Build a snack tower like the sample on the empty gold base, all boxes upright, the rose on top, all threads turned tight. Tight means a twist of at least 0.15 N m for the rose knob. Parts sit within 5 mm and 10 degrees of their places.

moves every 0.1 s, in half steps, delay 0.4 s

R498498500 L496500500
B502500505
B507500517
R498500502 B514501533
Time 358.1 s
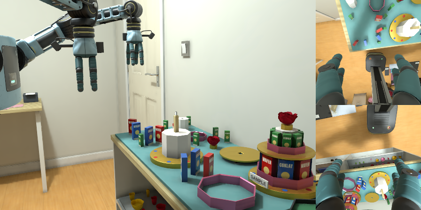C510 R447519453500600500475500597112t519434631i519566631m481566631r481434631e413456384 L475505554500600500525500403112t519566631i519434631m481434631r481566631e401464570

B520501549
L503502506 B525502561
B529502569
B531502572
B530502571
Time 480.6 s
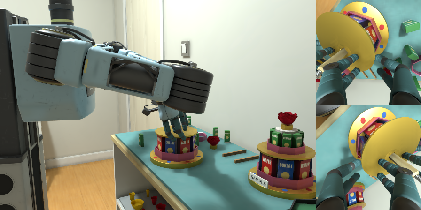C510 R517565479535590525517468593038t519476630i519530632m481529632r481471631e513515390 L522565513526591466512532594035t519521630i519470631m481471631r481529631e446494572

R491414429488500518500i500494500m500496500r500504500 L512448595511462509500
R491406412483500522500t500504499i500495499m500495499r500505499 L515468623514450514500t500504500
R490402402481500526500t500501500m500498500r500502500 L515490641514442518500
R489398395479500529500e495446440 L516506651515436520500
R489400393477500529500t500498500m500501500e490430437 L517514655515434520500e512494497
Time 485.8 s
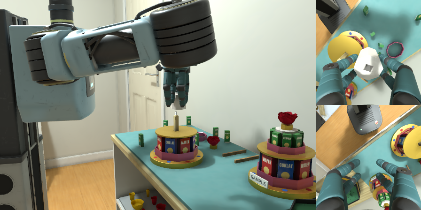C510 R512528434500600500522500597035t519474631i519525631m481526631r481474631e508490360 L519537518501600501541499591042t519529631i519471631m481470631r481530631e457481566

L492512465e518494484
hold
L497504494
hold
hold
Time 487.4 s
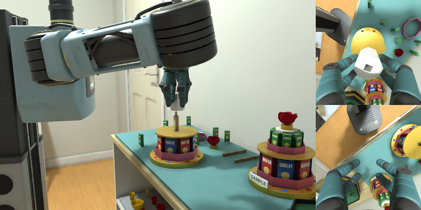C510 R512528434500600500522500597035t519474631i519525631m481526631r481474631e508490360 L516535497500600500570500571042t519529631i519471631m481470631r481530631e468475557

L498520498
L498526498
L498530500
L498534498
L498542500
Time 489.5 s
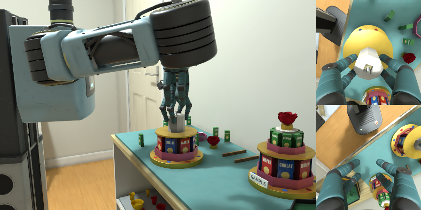C510 R512528434500600500522500597035t519474631i519525631m481526631r481474631e508490360 L516555497500600500571500570051t519534631i519467631m481466631r481534631e472483557

R498484496 L498490498
R497470488 L496478497e498484496
R494454466e483478474 L496456497
R490448437e463468446 L496440502t499494500i500506500m500506500r500494500
R486460399e439478413 L501434526500496500500t499488500i500512500m500512500r500488500
R482480373 L507442556500492500500t500488500i500512500m500512500r500488500
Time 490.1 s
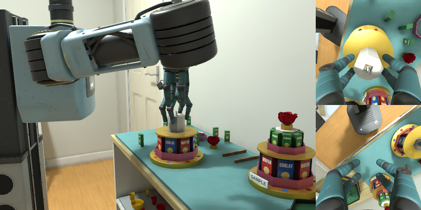C510 R512528434500600500522500597035t519474631i519525631m481526631r481474631e508490360 L516555497500600500571500570060t519538631i519462631m481462631r481538631e472483557

R483510375 L511476593500488500500t500497500i500505500m500505500r500495500
R485534395 L517512623500484500500t500497500i500503500m500504500r500496500
R490546431 L519544643502482500500t500497499i500504499m500504499r500496499
R493546463 L520564649502482500500t500493499i500509498m500509498r500490498
R496534484 L517582643502482500500t500499500i500502500m500502500r500497500
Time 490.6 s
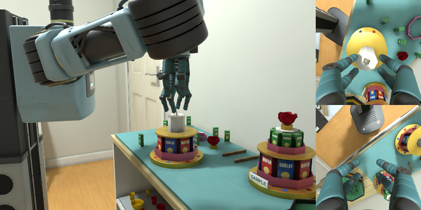C510 R510520418501600501522499597035t519474631i519525631m481526631r481474631e497487343 L516544501501600499570500572039t518527631i519472631m481472631r481528631e465479561

L514594629502482500500t500501501i500499501m500498501r500502501
L510602601502484500500r500504501e481530512
L505600570502486500500e499528504
L503586540502490500500m500499500e508518499
L500566520
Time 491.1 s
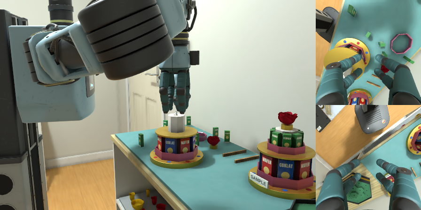C510 R509527406500600501522499597035t519474631i519525631m481526631r481474631e489492335 L520551526500600499562501579029t518523630i519478630m481478630r481521630e456487568

L499540508502496498500
hold
hold
hold
hold
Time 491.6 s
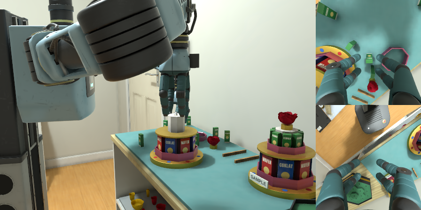C510 R509528406500600500522500597035t519474631i519525631m481526631r481474631e489492335 L521570540500600499554501584034t518525631i519475631m481475631r481525631e454492569

R498500498 L498514498500502500500
L498528498500504502500
L496540499
L496542499t500499500i500501500r500499500
L498534498t500496499i500506499m500506499r500494499
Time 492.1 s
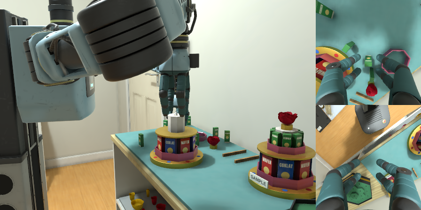C510 R509528406500600500522500597035t519474631i519525631m481526631r481474631e489492335 L521572541501600500554500584034t518525631i519475631m481475631r481525631e454493569

L498526500t500495500i500505500m500505500r500495500
L498514500t500495500i500505500r500495500
Lt500496500i500504500m500504500r500496500
Lt500496500i500504500m500504500r500496500
Lt500498499i500503499m500503499r500497499
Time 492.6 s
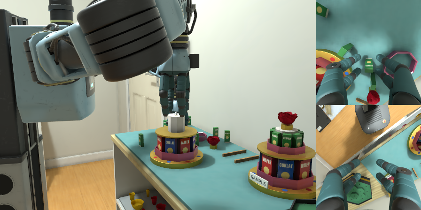C510 R509529406500600500522500597035t519474631i519525631m481526631r481474631e489492335 L521580540499600500555501583029t518523631i519478631m481477631r481522631e456495569

Lt500495499i500507498m500508498r500492498
Lt500493497i500512495m500513495r500487495
Lt500493498i500512496m500514495r500486495
Li500508497m500513495
L498490500t500499500i500502500m500511496r500488496
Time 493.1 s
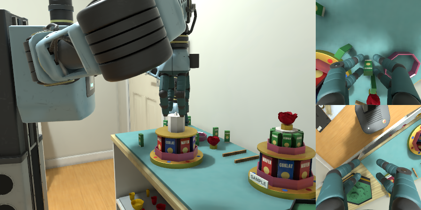C510 R509529406500600500522500597035t519474631i519525631m481526631r481474631e489492335 L521581541500600500555500584017t518517630i519484630m481482631r481518631e457495569

L498478498500504498500t500506503i500489505m500501501r500500501
L499456494500522498500
L498436486500542500500i500491503m500502501
L501420474500562500500r500498500
L501414462500576500500m500503500r500497499
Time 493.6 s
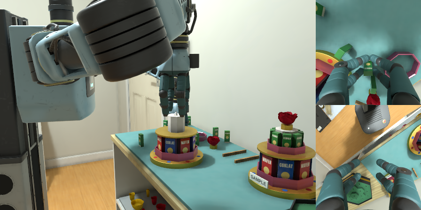C510 R509529406500600500522500597035t519474631i519525631m481526631r481474631e489492335 L521581541500600500555500583000t518510628i519494627m481483630r481516631e456495569

L502414449500584500500m500503499
L501416441500586500500r500496499e519470488
L500418437500586500500m500504499e522466485
L500420434500586500500m500504499r500496499e524464483
L500424432500588500500
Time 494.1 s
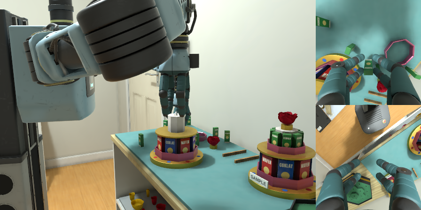C510 R509529406500600500522500597035t519474631i519525631m481526631r481474631e489492335 L521567536500600500580500560015t518516631i519484631m481482632r481518632e455492569

L501428429500586500500m500504498r500495498
L502444433500578500500m500505498
L501464439500566500500
L499492456500550500500
L499514472500534500500r500495498
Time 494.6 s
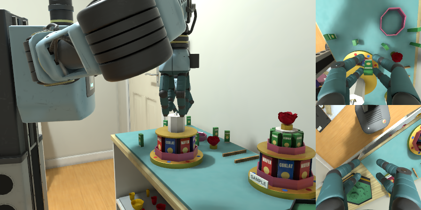C510 R509529406500600500522500597035t519474631i519525631m481526631r481474631e489492335 L522553525500600500600500510016t518516631i519484631m481483632r481518632e458486567

L498518486498520500500m500506498
Lr500494498
hold
L498500498500500500500
hold
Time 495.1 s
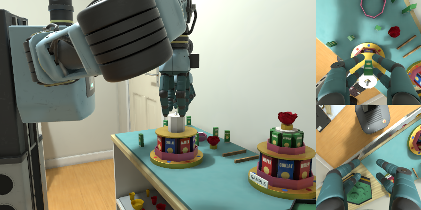C510 R509529406500600500522500597035t519474631i519525631m481526631r481474631e489492335 L522546514500600500594500466016t518516631i519484631m481483632r481517631e464483563

Lm500506498r500493498
hold
L500506498498502502500m500507497
L499516494495504507500
L499526490493506509500r500493498
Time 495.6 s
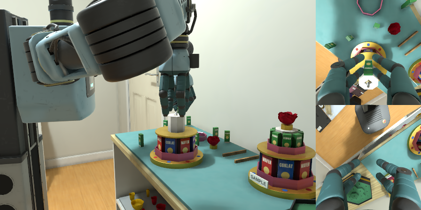C510 R509529406500600500522500597035t519474631i519525631m481526631r481474631e489492335 L522548513500600500592500462016t518516631i519484631m481483631r481517631e464484563

L496528486493504507500r500492498
L494524485495502505500m500507498
L492516485
L490512487m500508498
L493508491r500492498
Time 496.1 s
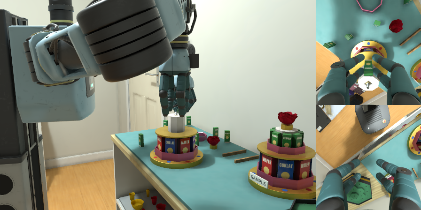C510 R509529406500600500522500597035t519474631i519525631m481526631r481474631e489492335 L523552512496600497592502460016t518516631i519484631m481483631r481517631e466485562

Lt500509500i500491500m500498499r500502499
Lm500496498r500503498
L498500498m500495498r500504498
Lm500495499r500505499
Lt500501500m500496501r500505501
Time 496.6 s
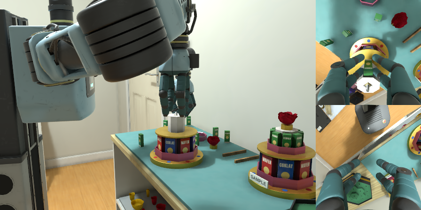C510 R509529406500600500522500597035t519474631i519525631m481526631r481474631e489492335 L521554510495600496591503460016t518516631i519484631m481483631r481517632e467486562

L498500500m500497502r500504501
hold
hold
L499488504502500498500
L501474508504500498500
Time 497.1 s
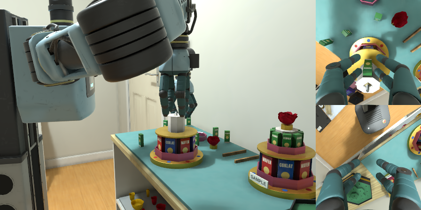C510 R509529406500600500522500597035t519474631i519525631m481526631r481474631e489492335 L521554509495600495591503460034t518525631i519475631m481476630r481524630e467486562

L502454516507498493500e490478501
L507444523507498491500e484474504
L521474540507508491500
L537518554503520494500
L552570566502532498500
L559600571500540500500
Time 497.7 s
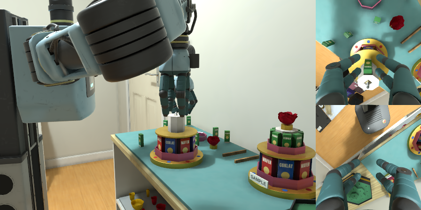C510 R509529406500600500522500597035t519474631i519525631m481526631r481474631e489492335 L522550511497600498592502460034t518525631i519475631m481475631r481524631e467485562

L554610566500540500500
L545602555500536498500
L531582539502526498500
L519562526502518498500
L508538513
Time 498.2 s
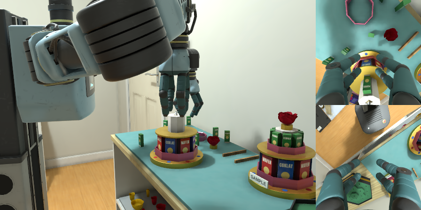C510 R509529406500600500522500597035t519474631i519525631m481526631r481474631e489492335 L531558522499600499584500445034t518525631i519475631m481475631r481525631e466487562

L503520506
L500506502500502498500
hold
hold
hold
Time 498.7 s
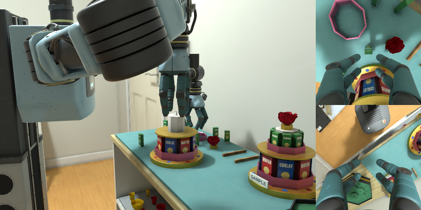C510 R509529406500600500522500597035t519474631i519525631m481526631r481474631e489492335 L536572529500600500574500433034t518525631i519475631m481475631r481525631e470493561

L498512498500496500500
L496526497500492500500
L496538497
L498540498t500499500m500501500
L498534500502498500500t500496499i500506499m500506498r500495499
L498526500t500495500i500505500m500505500r500496500
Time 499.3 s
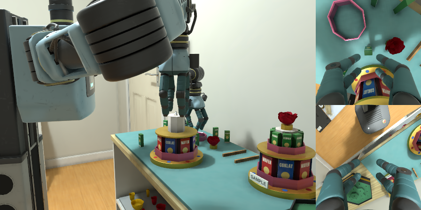C510 R509529406500600500522500597035t519474631i519525631m481526631r481474631e489492335 L537573529500600500574500433034t518525631i519475631m481475631r481525631e470494561

L498516500t500495500m500505500e509502493
Lt500496501i500504501m500504501r500497501e505498495
Lt500496500i500504500m500504500r500496500
Li500504500r500496500
Lt500497499i500504499m500504499r500497499
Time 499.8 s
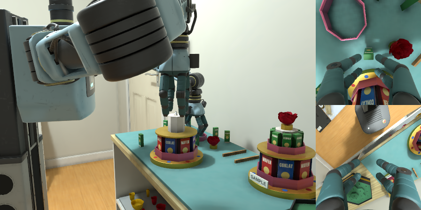C510 R509529406500600500522500597035t519474631i519525631m481526631r481474631e489492335 L536580529500600500577500436027t518522631i519478631m481479631r481522630e472497560

Lt500494498i500509497m500509497r500493498
Lt500491496i500514495m500512495r500489496
L498496500t500492497i500512495m500509496r500491497
L498488500i500512496m500505498
L498476500t500494498i500511496m500501500r500499500
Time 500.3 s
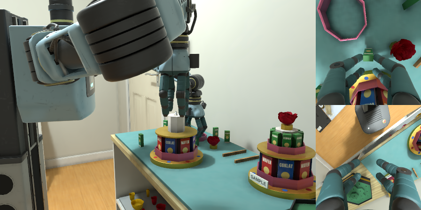C510 R509529406500600500522500597035t519474631i519525631m481526631r481474631e489492335 L536581529500600500577500436019t518517631i519482631m481485631r481517630e472496559

L498448498500498500500t500494499i500510497m500499501r500501501
L495416495500494500500t500495499i500509497m500498501r500502501
L490384487500490500500i500508498m500498501r500502501
L485366476500486500500t500496499i500506498m500497501r500503501
L475360459500486500500t500497499i500505499m500496502r500504501e484446502
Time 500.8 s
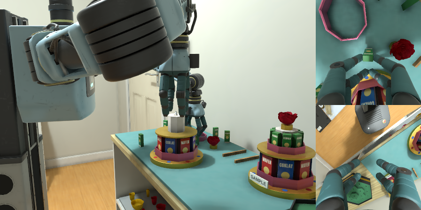C510 R509529406500600500522500597035t519474631i519525631m481526631r481474631e489492335 L536580529500600500577500436017t518516630i519483631m481494627r481508628e472496560

L465364442500484502500t500498499i500504499m500495502r500505501
L452378421500484502500i500503499
L444396404500484502500r500503501
L436414391498486502500t500496499i500507498m500501500r500499500
L429430382498486502500t500494499i500510497m500504499r500496499
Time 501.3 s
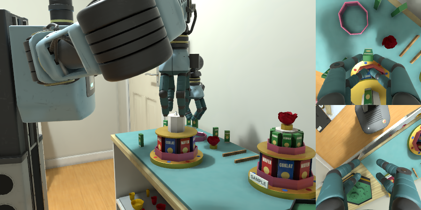C510 R509529406500600500522500597035t519474631i519525631m481526631r481474631e489492335 L534556525501600500581499442018t518516631i519482631m481490629r481512629e467486561

L424442376498484502500t500494498i500511496m500505498r500495498e522456465
L424456372500484502500i500509497e529454456
L424486376500484502500t500496499i500507498m500500499r500501500
L429522384500486500500t500497499i500506498m500497501r500503501
L445558410498486500500i500505498
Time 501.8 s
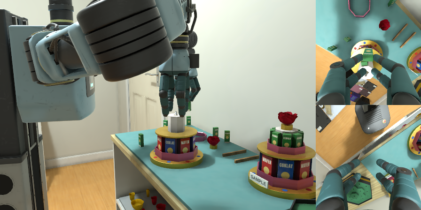C510 R509529406500600500522500597035t519474631i519525631m481526631r481474631e489492335 L524538507501600500586500450018t518516631i519482631m481489630r481514630e468479559

L462578440498488500500t500497499m500497501r500503501
L478576470r500501500
L488562487t500496499i500507498m500501500r500499500
L494538497498498500500t500495498i500508497m500502499r500497499
Li500509497m500503499
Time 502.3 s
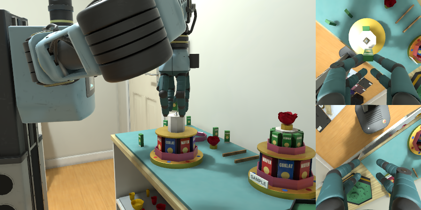C510 R509529406500600500522500597035t519474631i519525631m481526631r481474631e489492335 L510538482501600501592500460018t518516631i519482631m481489629r481513629e476473549

L498506498
Lt500495499
Lr500499500
hold
L500506504
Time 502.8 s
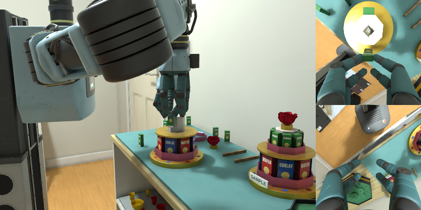C510 R509529406500600500522500597035t519474631i519525631m481526631r481474631e489492335 L509548480500600501593500462018t518516631i519482631m481490629r481512629e479476548

L503518508504498501500t500496499i500507498m500499501r500502501
L506526513506498501500t500497499i500505499m500497501r500503501
L506528517508498499500i500504499r500504501
L506524517t500498499i500504499m500496501r500504501e502498498
L504518516i500504499
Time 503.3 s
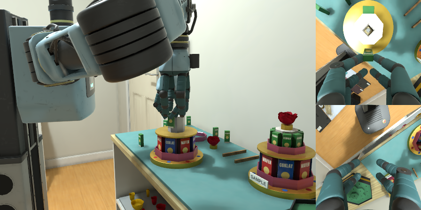C510 R509529406500600500522500597035t519474631i519525631m481526631r481474631e489492335 L509548479500600500593500462018t518516631i519482631m481491629r481511629e479477548

L504510514i500505498m500499500r500501500
L501506510t500495499i500508498m500503499r500497499
L501504506t500498500i500504499m500502500r500498500
Lt500501500i500499500m500499500r500501500
L498502500t500502500i500497500m500496501r500504501
